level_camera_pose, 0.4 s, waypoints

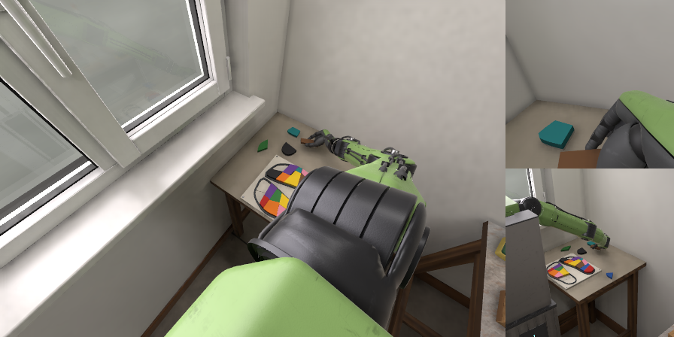R 259 697 629, -65 70 30, 42 1 91, 13, tips 15 27 124, 15 68 125, 6 43 71, -10 41 63. Base. Head -49 56. Camera 739, 0 82 57, 100 0 0
R565674407435570530542501591013t500500500i500500500m500500500r500500500 B500500500 E500500

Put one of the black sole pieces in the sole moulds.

R565675407435570530542501591009t500503499i500498499
